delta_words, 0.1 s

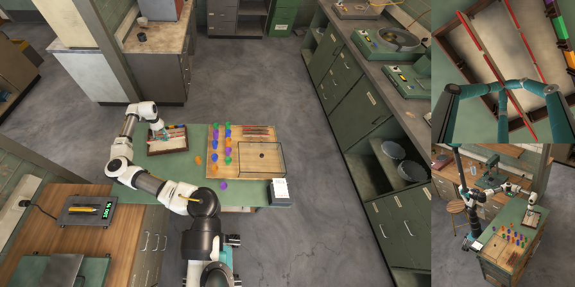R -335 974 633, 7 100 -1, 77 -5 64, 0, tips 0 -4 198, 7 4 199, -4 2 199. Base. Head -88 58. Camera 1049, 0 85 52, 100 0 0

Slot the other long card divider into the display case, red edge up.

R left 2 down 8 near 1 open 16t500514494i479488491m519489491 B500500500 E500500
